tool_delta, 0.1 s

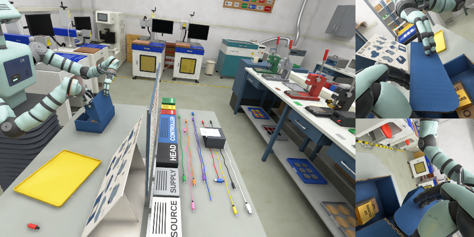R -445 502 953, 33 90 29, -26 -21 94, 78, tips 13 -6 104, 17 83 105, 3 85 105. L -405 503 1094, -15 97 -17, -25 13 96, 76, tips 13 5 104, 18 -83 105, 4 -84 105. Base. Camera 1538, 5 51 86, 99 -11 0

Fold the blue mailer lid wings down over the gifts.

R516505502498501491498t499502501i500500500m500498500 L514500506503497501498t500499500i501502500m500501500
